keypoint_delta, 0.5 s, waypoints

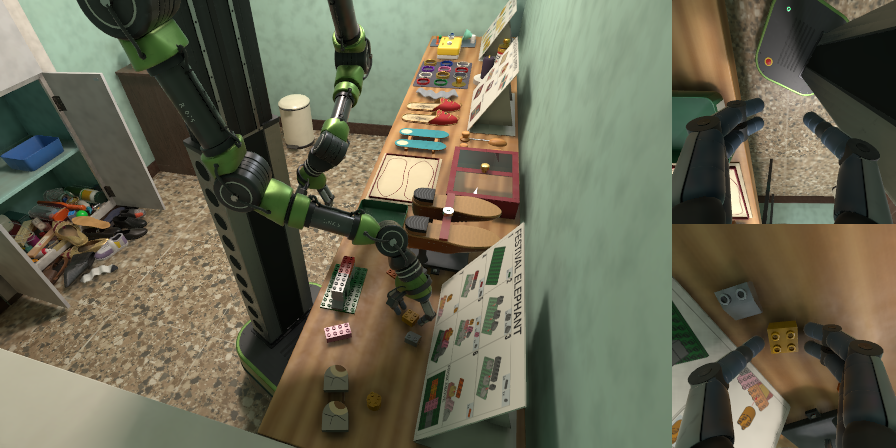R 124 844 597, 0 100 0, -73 0 69, 43, tips 0 -30 145, 12 30 146, -12 30 147. L -125 777 962, 0 100 0, -93 0 38, 43, tips 0 30 146, 12 -30 147, -12 -30 147. Base. Camera 869, -5 66 75, 100 8 0

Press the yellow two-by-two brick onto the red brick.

R500502500487500511512500488t500509500i500492500m500491500 L500500500504500498496500502t500500500i500501500m500501500 B500500500
